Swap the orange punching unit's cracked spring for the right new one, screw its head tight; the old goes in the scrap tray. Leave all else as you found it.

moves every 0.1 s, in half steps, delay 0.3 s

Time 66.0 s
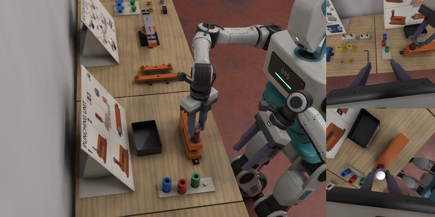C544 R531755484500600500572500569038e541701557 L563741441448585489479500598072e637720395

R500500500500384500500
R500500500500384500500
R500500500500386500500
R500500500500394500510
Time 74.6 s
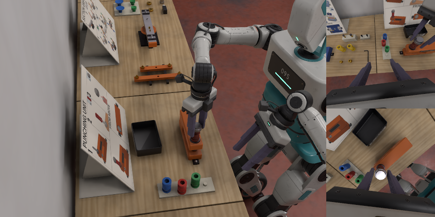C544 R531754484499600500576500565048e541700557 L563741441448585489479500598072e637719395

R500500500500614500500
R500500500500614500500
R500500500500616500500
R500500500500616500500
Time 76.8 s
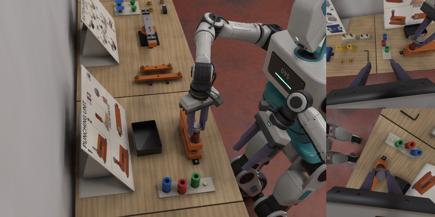C544 R531754484500600500413500451039e544691558 L563741441448585489479500598072e637720395

R500500500500384500500
R500500500500384500500
R500500500500386500500
R500500500500386500500
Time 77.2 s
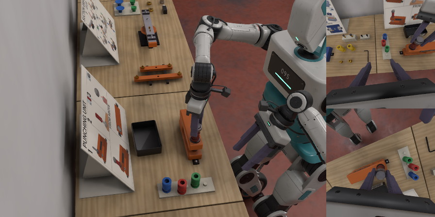C544 R531754484500600500463500407039e543694558 L563741441448585489479500598072e637720395

R500500500500384500500
R500500500500384500500
R500500500500384500500
R500500500500384500500
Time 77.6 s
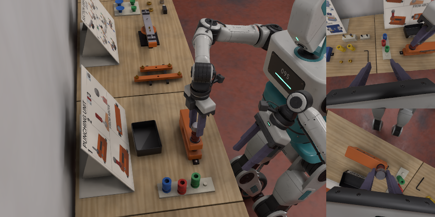C544 R531754484500600500556500417039e542696558 L563741441448585489479500598072e637720395

R500500500500386500500
R500500500500386500500
R500500500500384500500
R500500500500384500500
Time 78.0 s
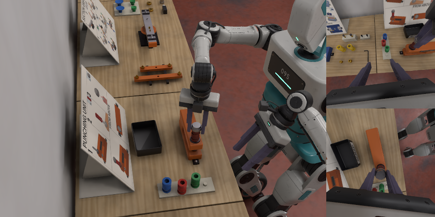C544 R531754484500600500599500490039e541699557 L563741441448585489479500598072e637720395

R500500500500384500500
R500500500500386500500
R500500500500386500500
R500500500500384500500
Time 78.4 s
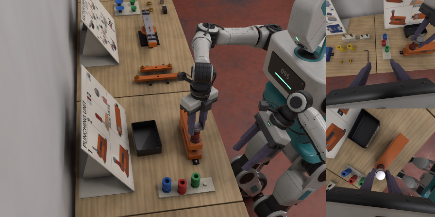C544 R531754484500600500579500561039e541700557 L563741441448585489479500598072e637720395

R500500500500384500500
R500500500500384500500
R500500500500386500500
R500500500500394500510
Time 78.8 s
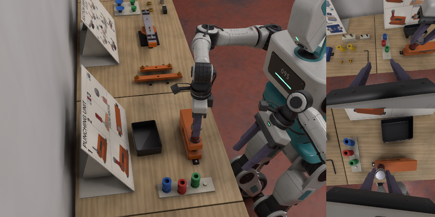C544 R531754484500600500495500600039e541702557 L563741441448585489479500598072e637720395

R500500500500432500500
hold
R500500500500496500500
hold
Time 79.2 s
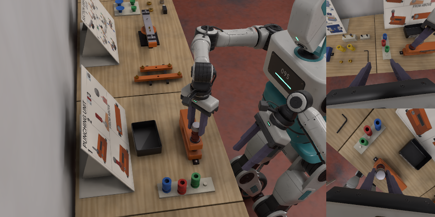C544 R531754484500600500428500570039e541703557 L563741441448585489479500598072e637720395

hold
R500500500500548500500
R500500500500598500500
R500500500500614500500
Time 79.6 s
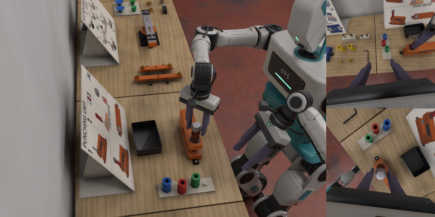C544 R531754484500600500415500553049e541703556 L563741441448585489479500598072e637720395

R500500500500614500500
R500500500500616500500
R500500500500616500500
R500500500500614500500e502490504
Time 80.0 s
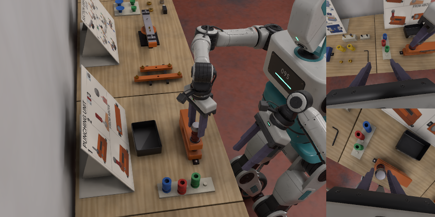C544 R531754484500600500448500586049e541703557 L563741441448585489479500598072e637720395

R500500500500614500500
R500500500500616500500
R500500500500616500500
R500500500499614501500
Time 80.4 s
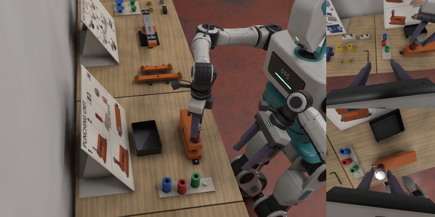C544 R531754484500600500531500595049e541701557 L563741441448585489479500598072e637719395

R500500500499614501500
R500500500500616500500
R500500500500616500500
R500500500500614500500
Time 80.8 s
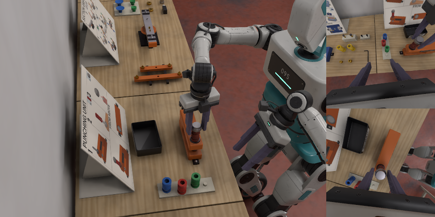C544 R531754484500600500596500527049e541699557 L563741441448585489479500598072e637719395

R500498500499614501500
R500500500499616501500e504482504
R500500500500616500500
R500500500500614500500
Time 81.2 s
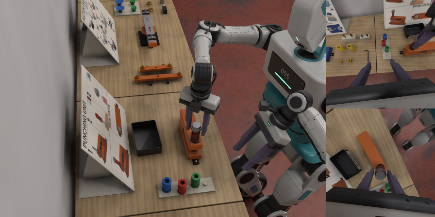C544 R531754484500600501583500444049e542698557 L563741441448585489479500598072e637719395

R500500500500614500500
R500500500500614500500
R500500500500616500500
R500500500500616500500
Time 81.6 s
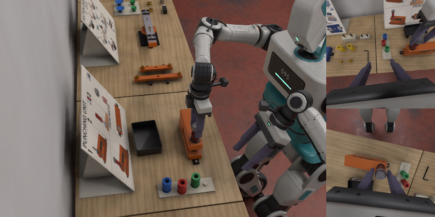C544 R531754484500600500522500402049e543695557 L563741441448585489479500598072e637720395

R500498500500606500480
R500500500500566500500
R500500500500524500500
hold
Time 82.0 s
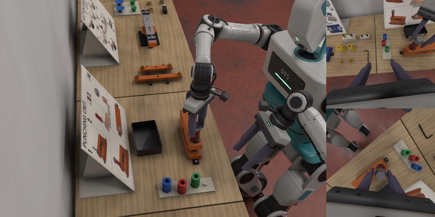C544 R531754484500600500431500427049e543692558 L563741441448585489479500598072e637720395

hold
hold
hold
hold
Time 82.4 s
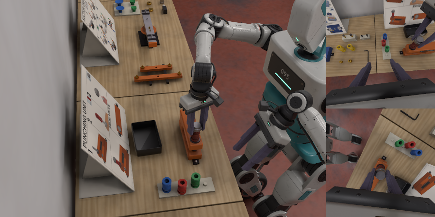C544 R531754484500600500413500451039e544691558 L563741441448585489479500598072e637720395

R500498500500452500500
R500498500500404500500
R500496500500386500500
R500496500500386500500
R500494500500386500500
R500494500500384500500
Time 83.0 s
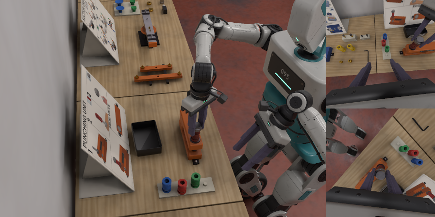C544 R531754484500600500435500424039e543692558 L563741441448585489479500598072e637720395

R500494500500384500500
R500494500500386500500
R500494500500386500500
R500494500500384500500
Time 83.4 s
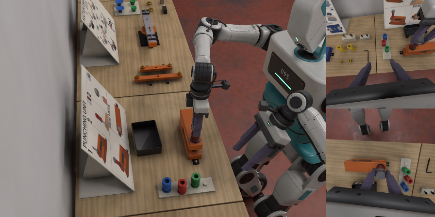C544 R531754484500600500516500401039e542695558 L563741441448585489479500598072e637720395

R500494500500384500500
R500494500500384500500
R500494500500384500500
R500494500500386500500
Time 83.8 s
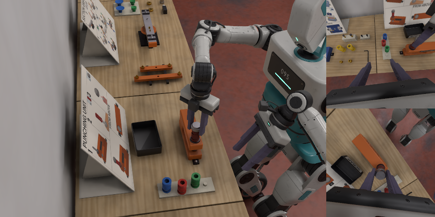C544 R531754484500600500586500448039e542698558 L563741441448585489479500598072e637720395

R500494500500386500500
R500494500500384500500
R500494500500384500500
R500494500500386500500
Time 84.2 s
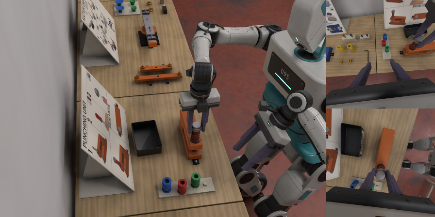C544 R531754484500600500595500532039e541700557 L563741441448585489479500598072e637720395

R500494500500386500500
R500494500500384500500
R500492500500384500500
R500490500500384500500
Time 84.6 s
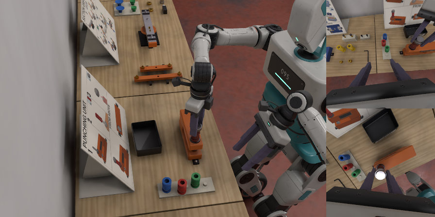C544 R531754484500600500537500593039e541701557 L563741441448585489479500598072e637720395

R501490501500384500500
R501498501501394501500
R500500500501434501500
R500498500500476500500
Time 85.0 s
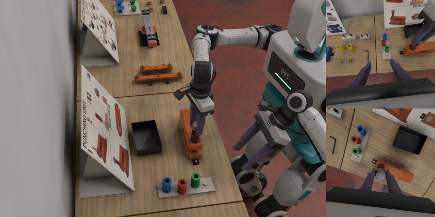C544 R531752484500600500453501588039e541702556 L563741441448585489479500598072e637720395

hold
hold
R501476501
R501452501e511458496
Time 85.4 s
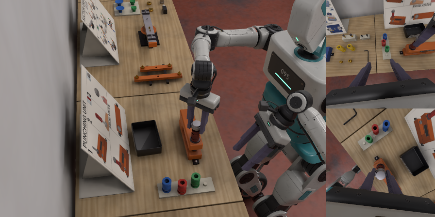C544 R531752484500600500416500554039e541703556 L563741441448585489479500598072e637720395

R501446499e515448495
R501454499e514462493
R500472500
hold
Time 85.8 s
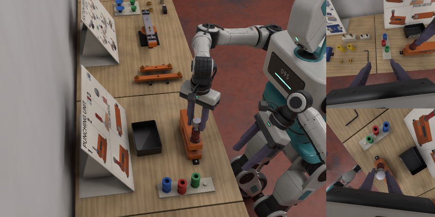C544 R531748484500600500416500554039e542699556 L563741441448585489479500598072e637720395

R500498500
hold
R500500503 L499500501
R493500517496504504500 L487502515499502501500
